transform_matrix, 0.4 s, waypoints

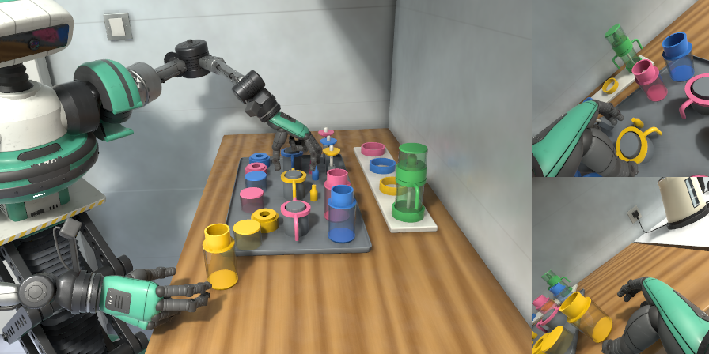R 546 28 52, -2 94 -34, 100 3 0, 74, tips 15 2 124, 24 91 125, 6 91 125, -10 40 66, -21 39 60. L 435 463 90, 0 0 -100, -79 -61 0, 70, tips 15 -4 125, 24 -89 125, 7 -90 125, -10 -40 66, -21 -39 59. Base. Camera 1083 -321 516, -63 66 -41, 74 67 -5
right matrix: -0.012 1.000 -0.022 0.546 0.339 0.025 0.940 0.028 0.941 0.004 -0.339 0.052; gripper: 0.074; thumb: 0.015 0.002 0.124; index: 0.024 0.091 0.125; middle: 0.006 0.091 0.125; ring: -0.010 0.040 0.066; little: -0.021 0.039 0.060
left matrix: 0.611 -0.792 0.005 0.435 -0.792 -0.611 -0.005 0.463 0.007 -0.001 -1.000 0.090; gripper: 0.070; thumb: 0.015 -0.004 0.125; index: 0.024 -0.089 0.125; middle: 0.007 -0.090 0.125; ring: -0.010 -0.040 0.066; little: -0.021 -0.039 0.059
base: 0.000 0.000 0.000

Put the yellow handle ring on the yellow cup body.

right matrix: -0.012 1.000 -0.023 0.546 0.339 0.025 0.940 0.029 0.941 0.003 -0.339 0.052; gripper: 0.073; ring: -0.010 0.040 0.065
left matrix: 0.610 -0.793 0.004 0.429 -0.793 -0.610 -0.003 0.462 0.005 -0.001 -1.000 0.066; gripper: 0.071; index: 0.023 -0.089 0.125; ring: -0.010 -0.041 0.066; little: -0.021 -0.040 0.059
